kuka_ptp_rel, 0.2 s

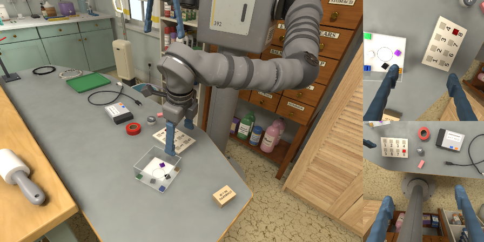R joints 101 36 -75 118 -119 132 -148, 400 -115 332, 0 0 -100, 8 -100 0, 124. L joints 68 17 -62 68 120 -130 7, 592 92 92, -18 -9 -98, -98 -6 18, 100. Camera 977 344 495, -67 -44 -60, -56 83 3

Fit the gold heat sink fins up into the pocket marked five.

L: PTP_REL {A1 0.07, A2 -0.02, A3 0.01, A4 -0.14, A5 0.02, A6 -0.03, A7 -0.08}
